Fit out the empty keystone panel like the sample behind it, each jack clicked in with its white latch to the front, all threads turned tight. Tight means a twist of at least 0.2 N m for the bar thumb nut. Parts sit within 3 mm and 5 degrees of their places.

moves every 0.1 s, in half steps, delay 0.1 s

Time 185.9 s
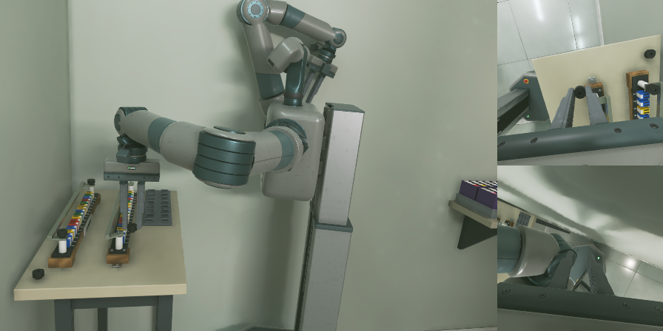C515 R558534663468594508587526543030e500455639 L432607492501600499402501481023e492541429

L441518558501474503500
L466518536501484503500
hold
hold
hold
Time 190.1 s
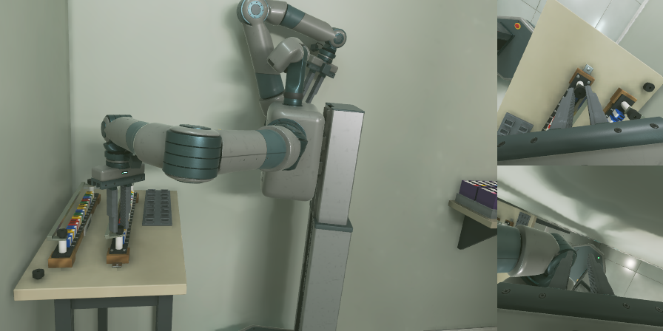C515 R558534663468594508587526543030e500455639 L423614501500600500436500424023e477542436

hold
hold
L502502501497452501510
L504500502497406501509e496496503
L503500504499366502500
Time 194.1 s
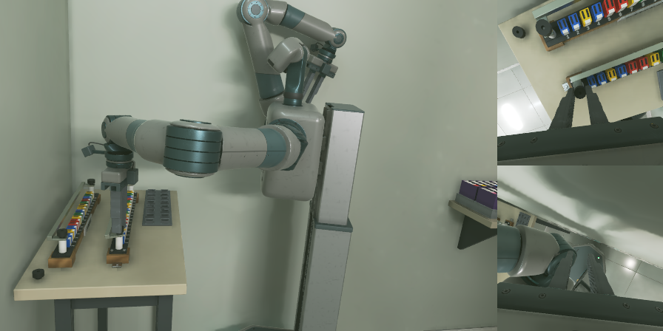C515 R558534663468594508587526543030e500455639 L423615501500600500513500599024e477540436

L502498501500654500500e496504503
L504498502500654500500
L504498502500654500500
L504498502500654500500e500500500
L504498502500654500500
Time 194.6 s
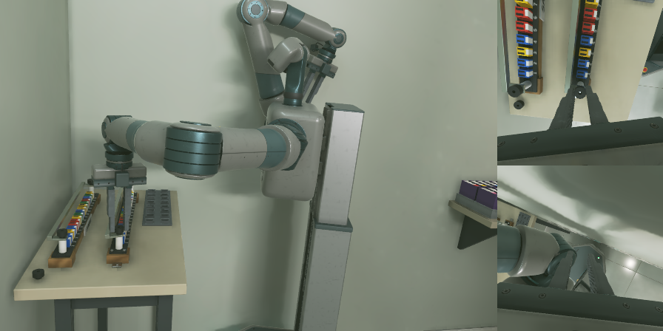C515 R558534663468594508587526543030e500455639 L423615501500600500593500536024e477541436

L504498502498654499500
L504498502498654499500
L504498502498652499500e497500501
L504498502500652500500
L504498502500652500500
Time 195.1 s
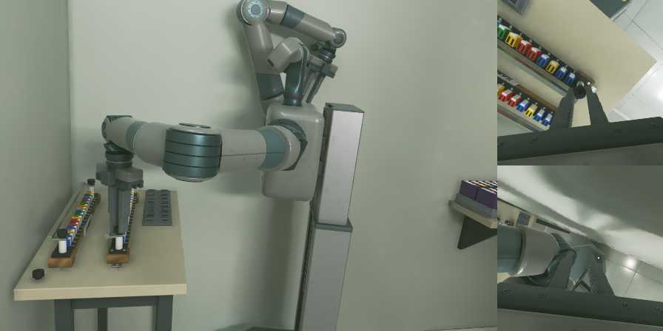C515 R558534663468594508587526543030e500455639 L423615501500600500577500436024e477542436

L504498502498654499500e497500501
L504498502498652499500
L504498502498620499500
L504498502498574499500
hold
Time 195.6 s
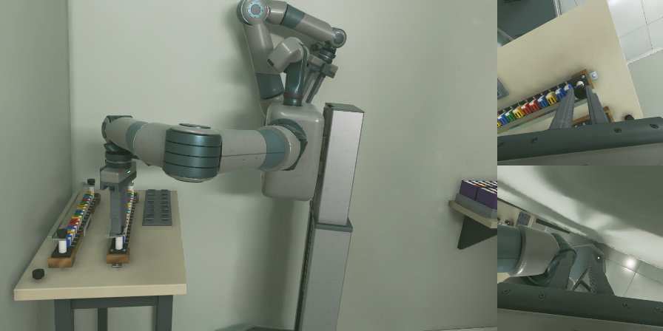C515 R558534663468594508587526543030e500455639 L423615501500600500484500401024e477542436

hold
hold
hold
L504496502500452500510
L504496502500404500508e500498500
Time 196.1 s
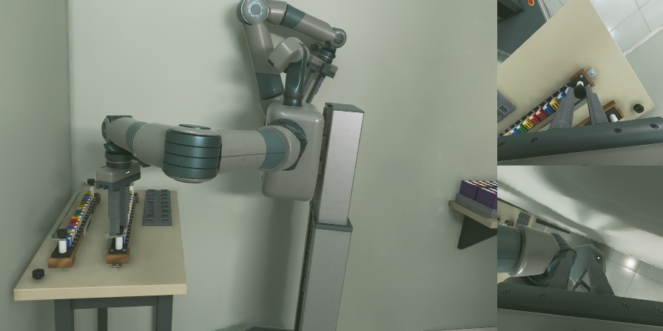C515 R558534663468594508587526543030e500455639 L423615501500600500470500405024e477542436

L502496501500366500500
L501498503500352500500e495492504
L501498503500348500500
L501498503500346500500
L502498501499346502500e499494502
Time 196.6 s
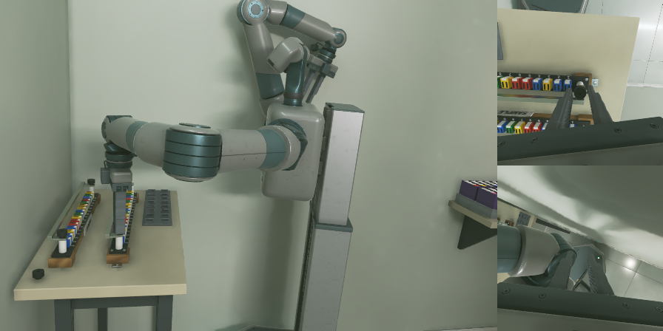C515 R558534663468594508587526543030e500455639 L423615501500600500549500413032e477542436

L502498501499346502500
L502498501499348502500
L503498504500348500500e500494500
L502498501500348500500
L502496501500346500500
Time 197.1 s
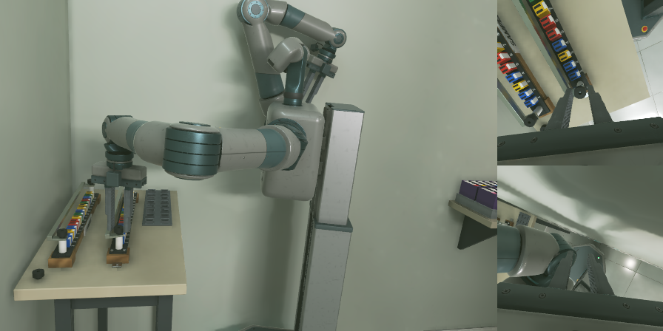C515 R558534663468594508587526543030e500455639 L423615501500600500600500501032e477541436

L502496501499346502500e499496502
L501496503499346502500
L503498504499346502500
L503498504500346500500e500494500
L504498502500348500500
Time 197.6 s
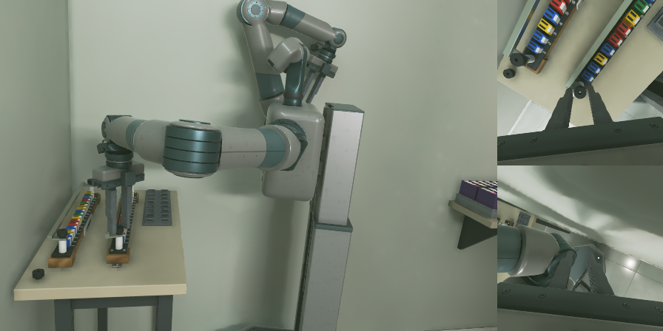C515 R558534663468594508587526543030e500455639 L423614501500600500548500588032e476540437

L502498501499348502500
L502498501499348502500e499494502
L502498501499346502500
L502498501500346500500
L502498501500346500500e499494502
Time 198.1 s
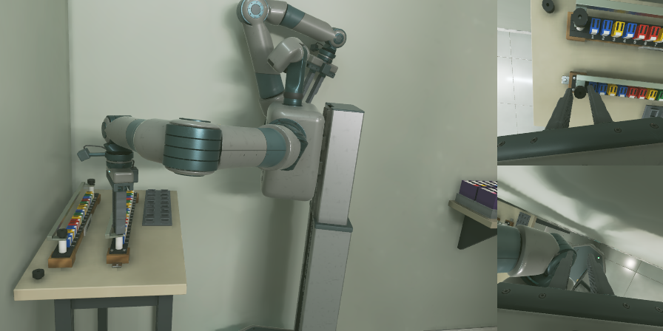C515 R558534663468594508587526543030e500455639 L423615501500600500446500584032e477539437

L502498501500352500500
L502496501499390502500
L503496504500442500482
L503498504500518500500
L503498504500582500500e496500503
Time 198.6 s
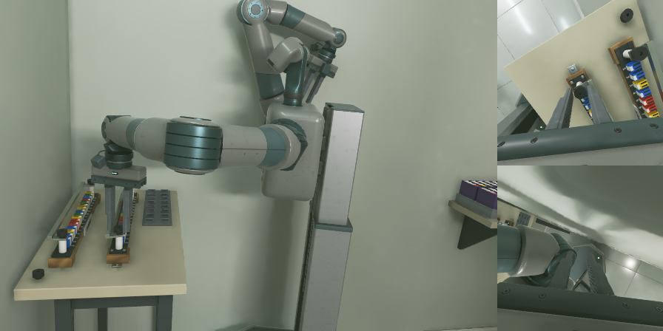C515 R558534663468594508587526543030e500455639 L423615501500600500401500512023e477539437

L503498504500626500500
L504498502500644500500
L504498502500650500500e500504500
L504498502500652500500
L504498502500654500500
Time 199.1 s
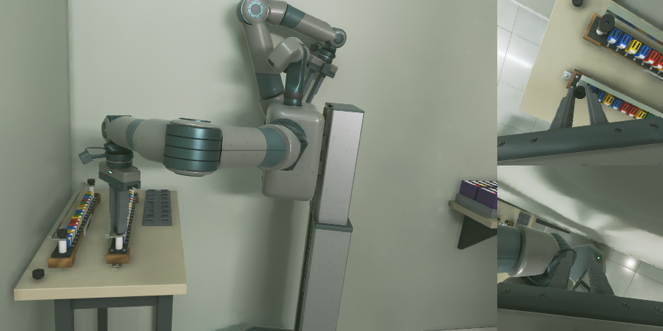C515 R558534663468594508587526543030e500455639 L422615501500600500435500576023e477539437

L504498502500654500500e500502500
L504498502500654500500
L504498502500654500500
L504498502498654499500
L504498502498654499500e497500501
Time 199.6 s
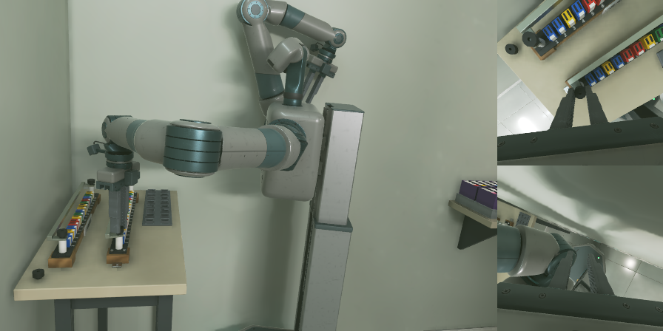C515 R558534663468594508587526543030e500455639 L422615501500600500536500593023e477540436

L504498502498654499500
L504498502500654500500
L504498502498652499500
L502498501498652499500e497500501
L502498501498654499500
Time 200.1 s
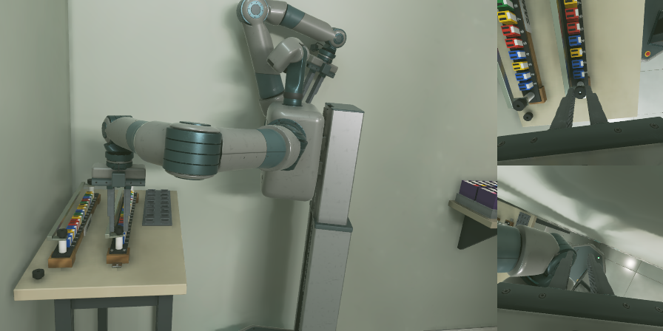C515 R558534663468594508587526543030e500455639 L423615501500600500599500513023e477541436

L502498501498654499500
L502498501498654499500
L502498501498654499500e497500501
L502498501498654499500
L502498501498654499500
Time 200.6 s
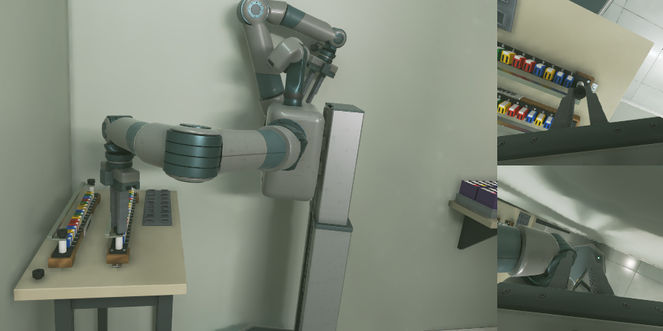C515 R558534663468594508587526543030e500455639 L423615501500600500560500420023e477542436

L502498501498652499500e497498501
L502498501498652499500
L502498501498652499500
L502498501498620499500
L502498501500574500500
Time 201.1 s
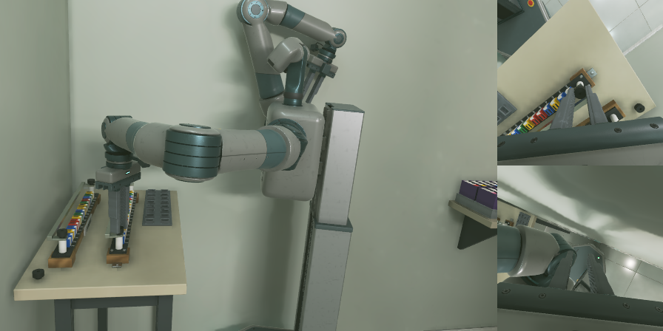C515 R558534663468594508587526543030e500455639 L423615501500600500459500409023e477542436

hold
hold
hold
hold
L501498503500452500510
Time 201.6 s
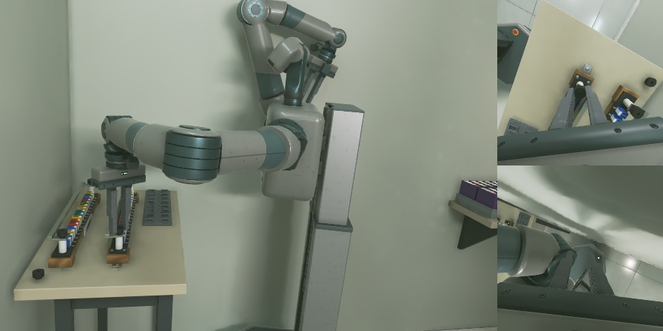C515 R558534663468594508587526543030e500455639 L423615501500600500432500427023e477543436

L501498503500406500509e500494500
L501498503499366502500
L504496502499352502500
L504496502500348500500e499494502
L504498502500348500500
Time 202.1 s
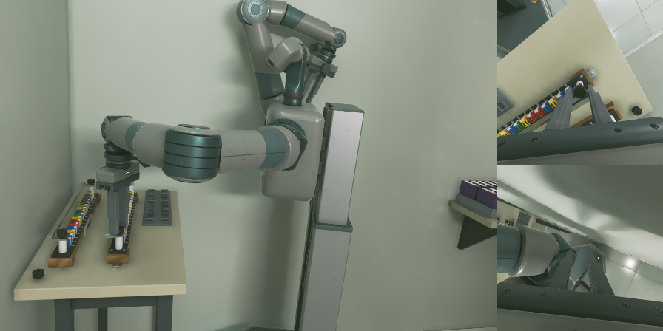C515 R558534663468594508587526543030e500455639 L422615501500600500485500401032e477542436

L502498501500346500500
L503498504500346500500e500496500
L501498503500346500500
L503498504500348500500
L502496501499348502500e499494502
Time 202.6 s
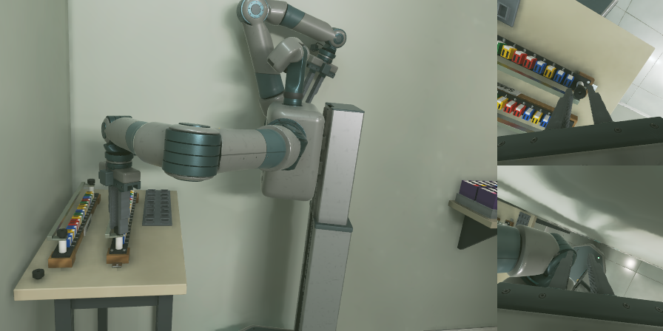C515 R558534663468594508587526543030e500455639 L423615501500600500580500439032e477541436

L504498502499348502500
L502496501499346502500
L504498502500346500500e499494502
L502498501500346500500
L502498501500346500500
